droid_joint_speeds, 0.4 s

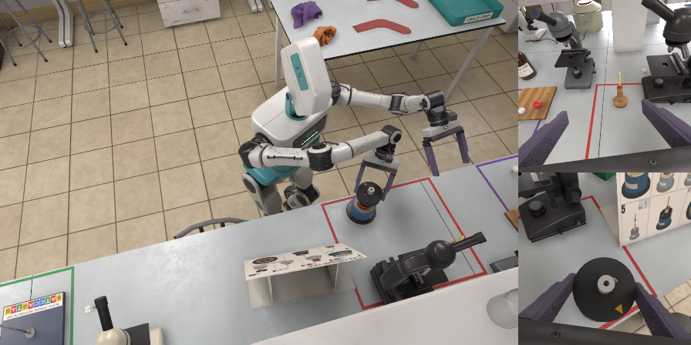R joints 120 -15 -106 65 -76 106 135, 471 15 170, 24 -49 -84, -89 -45 0, 99. L joints 81 38 -33 92 -119 93 16, 636 235 316, 73 -26 -63, -34 -94 0, 128. Torso joints 347. Base. Camera 685 -760 1449, -40 35 -85, 69 73 -3

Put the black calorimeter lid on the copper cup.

[-0.05, 0.00, -0.01, 0.03, -0.04, -0.03, 0.04, 0.29, 0.00, 0.00, 0.00, 0.00, 0.00, 0.00, 0.00, 0.00, 0.001, 0.000, 0.000, 0.000]
